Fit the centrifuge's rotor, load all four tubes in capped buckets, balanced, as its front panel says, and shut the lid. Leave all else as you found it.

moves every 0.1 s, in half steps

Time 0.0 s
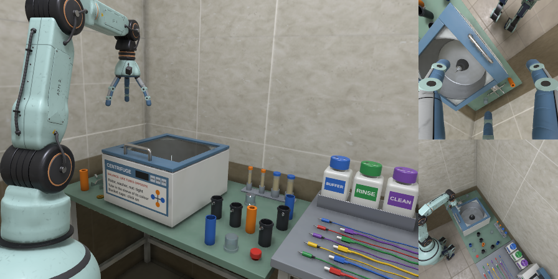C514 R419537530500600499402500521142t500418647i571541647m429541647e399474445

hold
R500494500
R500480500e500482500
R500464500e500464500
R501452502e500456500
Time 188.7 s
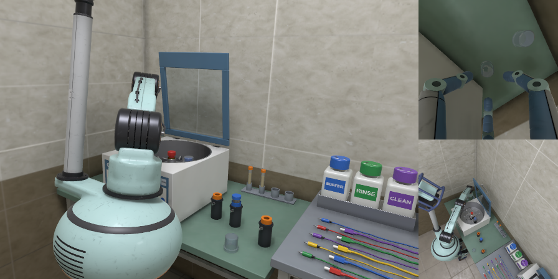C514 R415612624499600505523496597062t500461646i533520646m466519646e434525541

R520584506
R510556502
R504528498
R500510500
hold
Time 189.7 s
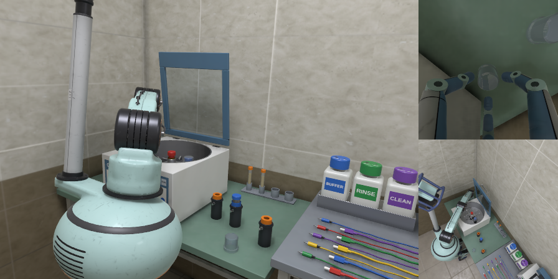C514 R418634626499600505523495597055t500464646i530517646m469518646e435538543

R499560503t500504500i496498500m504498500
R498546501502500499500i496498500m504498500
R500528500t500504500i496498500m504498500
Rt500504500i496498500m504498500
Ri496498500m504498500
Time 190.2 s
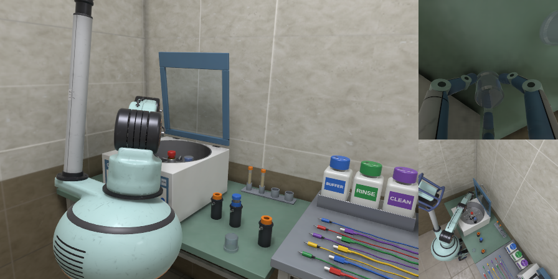C514 R418643626499600506523495597044t500469646i525515646m474515646e434546543

Rt500503500i496498500m504498500
R500500500500498500500t500503500i496498500m504498500
Rt500499501i499500500m500499500
Rt500509497i487492494m513493494
Rt500519492i475485486m525486486
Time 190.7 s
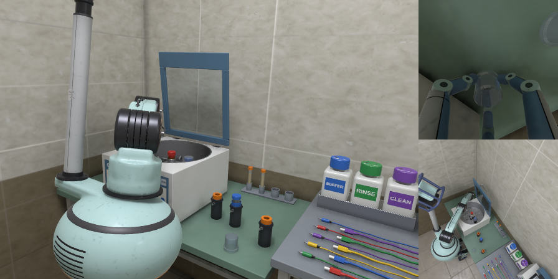C514 R418643626499600506522495597038t500471646i523513646m477513646e434546543

Rt500527486i467481478m533482478
R500496500t500526487i468482479m532482480
R500476500
R498452501
R497420499
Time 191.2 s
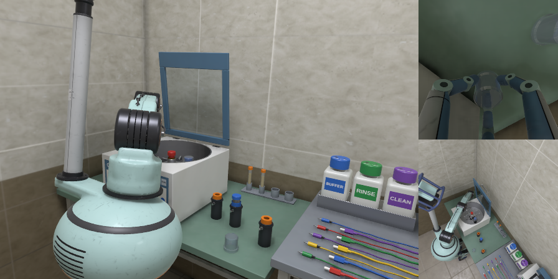C514 R418638626499600506522494597036t500473645i522513646m477512646e434541543

R494392496
R490374494500506500500
R489374485497512499500
R489374477497516499500
R494374463498518501500i470481480m533483480
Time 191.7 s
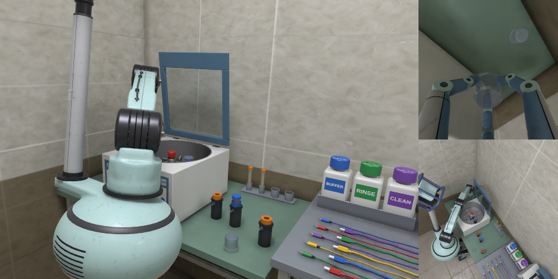C514 R416602622500600506531494595036t500473645i522513646m477512646e434516538

R506384444500520500500
R523398427500522500500
R541420414498522501500
R556438404498524501500
R569452398497526499500
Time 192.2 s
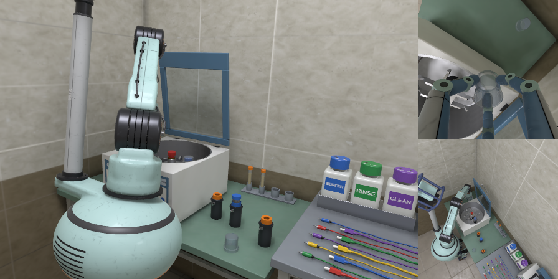C514 R426578600501600507550494586036t500473645i522513646m477513646e441484520

R580464398497528499500
R583476400498528501500
R586484401498528501500
R589490402497528499500
R591496403497528499500
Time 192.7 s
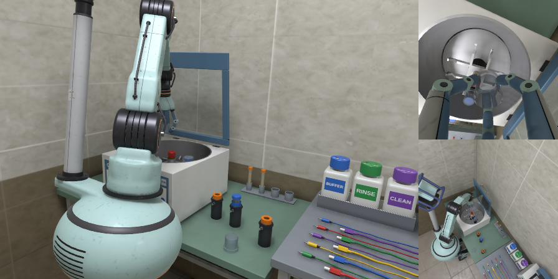C514 R447573576502600506569494572036t500473645i522513646m477513646e452466497

R592502405497528499500
R595506406497528499500
R596510408499528498500
R592514410499528498500
R593518411497526499500
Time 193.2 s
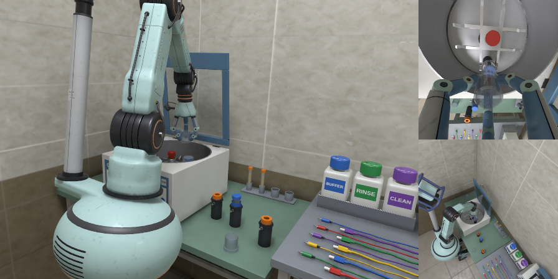C514 R475575548503600505587495550036t500473645i522513646m478513646e458459479

R596524410497524499500
R596532412499522498500
R595536415499520498500
R594542418499518498500
R592548418499516498500
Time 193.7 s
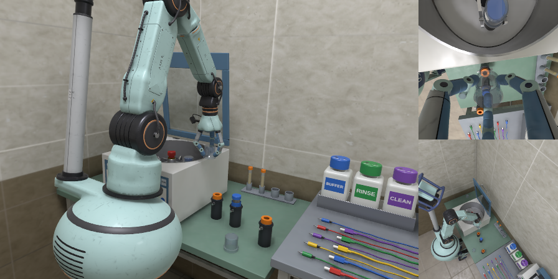C514 R500584525504600504594495532036t500473645i522513646m478513646e462458473

R591556421498512496500
R587564423496508497500t500524489i469481480m533484480
R580572431
R571578440
R548568457
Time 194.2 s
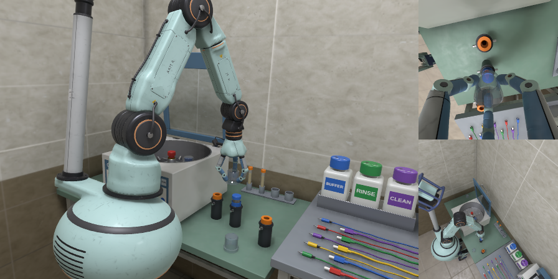C514 R520601508504600503596495528036t500473645i522512646m478513646e479464480

R528550475
R513528489
R505512497
hold
hold
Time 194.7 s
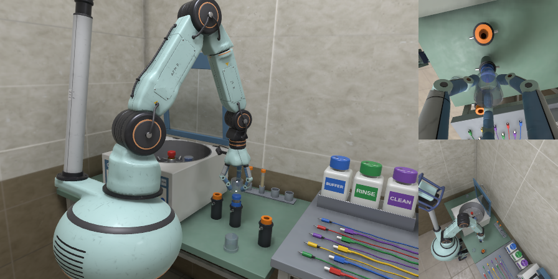C514 R524608504505600503596495528036t500473645i522512646m478513646e485468482

hold
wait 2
R501510502
R504522503
R504534503
R501542502
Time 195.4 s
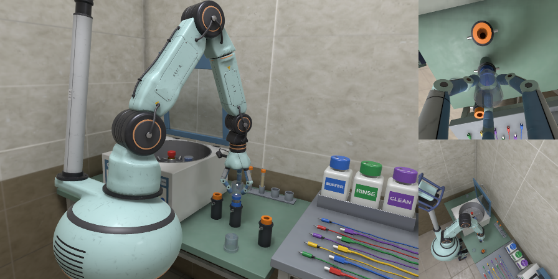C514 R524612505505600503596495528036t500473645i522512646m478513646e489470485

R500546500
R500544500i468482480m532483480
R500534500
R500526500
R500520500
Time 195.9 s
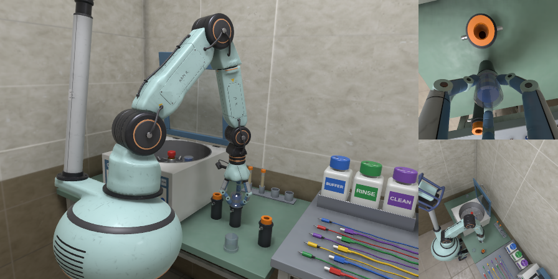C514 R524623505505600503596495528036t500473645i522513646m478513646e496477490

R500518500
R500518500
R500518500i468482479m531481480
hold
hold
R500508500
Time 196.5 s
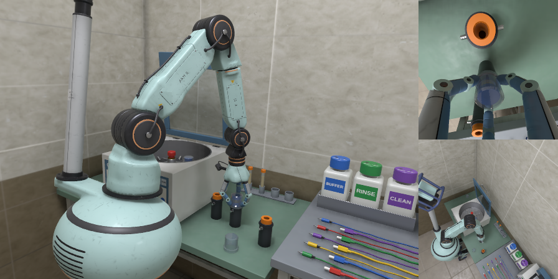C514 R524624505505600503596494528036t500474645i522513646m478514645e497478490

R500498500500500500500
R500482500
R498460501
R495428503
R491402509
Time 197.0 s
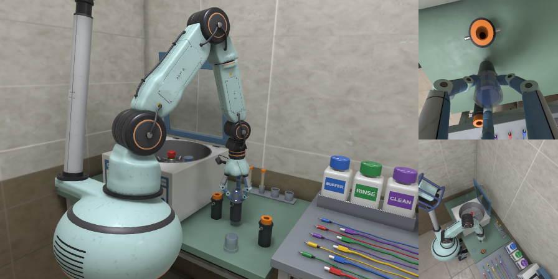C514 R524615505505600503596494528036t500473645i522513646m477513646e490472486

R482386518
R473380526500498500500
R461382534i469481480m532483480
R452388543501498502500
R443396552501496502500
